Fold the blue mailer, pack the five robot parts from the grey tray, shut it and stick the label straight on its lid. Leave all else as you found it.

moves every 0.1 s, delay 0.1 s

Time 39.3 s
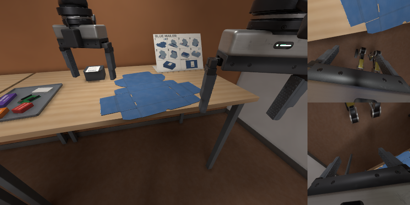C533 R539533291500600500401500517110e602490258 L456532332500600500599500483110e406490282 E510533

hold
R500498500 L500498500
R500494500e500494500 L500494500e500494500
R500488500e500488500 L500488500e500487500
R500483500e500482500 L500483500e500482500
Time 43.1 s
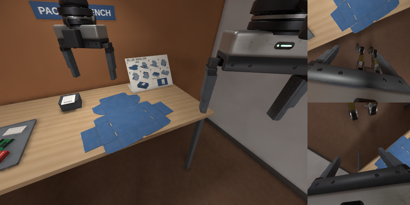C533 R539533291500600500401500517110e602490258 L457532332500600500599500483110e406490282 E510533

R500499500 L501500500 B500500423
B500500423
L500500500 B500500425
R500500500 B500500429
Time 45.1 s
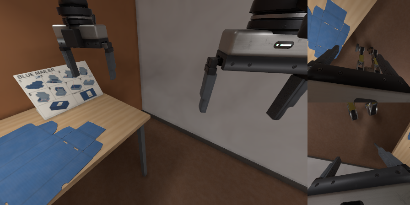C533 R539533291500600500401500517110e602490257 L456532332500600500599500483110e406490282 E510533

B518500501
B505500502
B499500507
B499500516
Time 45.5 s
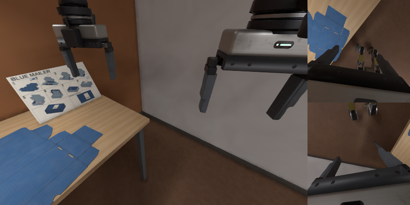C533 R539533291500600500401500517110e602490258 L456532332500600500599500483110e406490283 E510533

B500500526
L499501501 B500500536
R499500500 B501500544
B501500551
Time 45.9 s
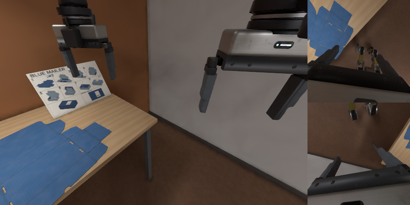C533 R539533291500600500401500517110e602490258 L456532332500600500599500483110e406490282 E510533

L499500500 B501500558
B500500565
B500500570
R499500500 B500500574
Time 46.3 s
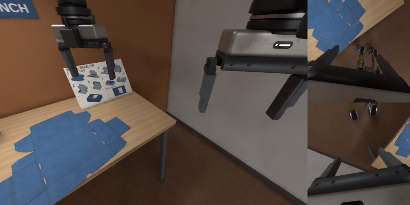C533 R539533291500600500401500517110e602490258 L456532332500600500599500483110e405490282 E510533

B500500578
B500500581
L499500500 B500500582
B500500582
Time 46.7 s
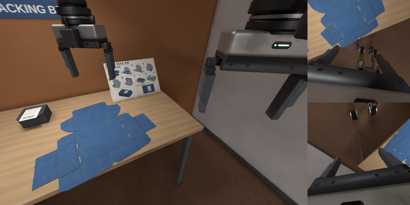C533 R539533291500600500401500517110e602490258 L456532332500600500599500483110e405490282 E510533

B500500582
B500500580
B500500577
B500500572
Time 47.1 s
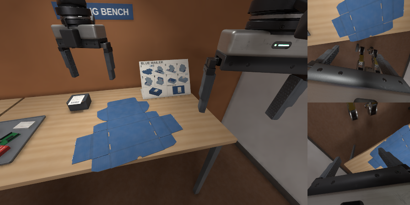C533 R539533291500600500401500517110e602490258 L456532332500600500599500483110e405490282 E510533

B500500567
L501500500 B500500562
B500500555
B500500547
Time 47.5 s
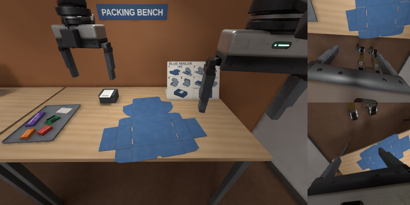C533 R539533291500600500401500517110e602490258 L456532332500600500599500483110e406490282 E510533

B500500539
R501500500 L501500500 B500500531
B500500522
R501500499 B500500513
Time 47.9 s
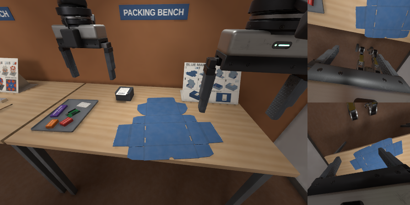C533 R539533291500600500401500517110e602490258 L456532332500600500599500483110e406490282 E510533

R501500499 L501500500
hold
hold
hold
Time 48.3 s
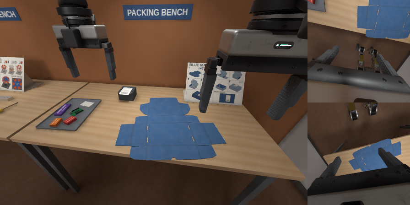C533 R539533291500600500401500517110e602490258 L456532332500600500599500483110e406490282 E510533

hold
E498506
E488526
E476555
E466576
E466578
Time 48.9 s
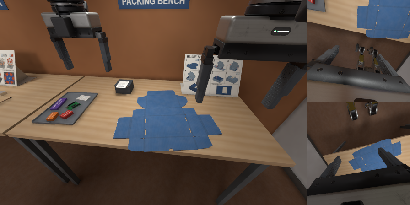C540 R535530294500600500401500511110e600487265 L450529331500600500599500489110e403487278 E506541

E475557
hold
hold
hold
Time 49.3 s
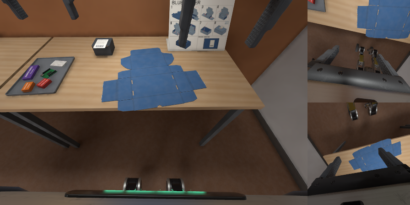C554 R528525301500600500400500500110e595482279 L439523328500600500600500500110e398482271 E500555

hold
hold
hold
L499521514505510506485
L497541528510521512471
